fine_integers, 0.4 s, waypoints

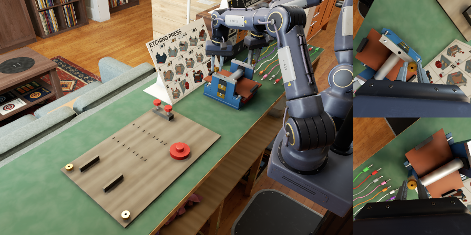R 448 -196 162, 0 0 -100, 45 89 0, 24. L 539 -25 162, -1 0 -100, 80 60 0, 24. Base. Camera -19 932 773, 49 -60 -64, -77 -64 1
44810,-19583,16169,-7304,-30532,67,2358,53862,-2473,16234,-13967,-28067,-3,2358,0,0,0

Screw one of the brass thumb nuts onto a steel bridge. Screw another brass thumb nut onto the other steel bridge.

44942,-19524,15731,-7295,-30532,75,30,53927,-2476,15792,-14122,-28069,50,30,-3,-7,0
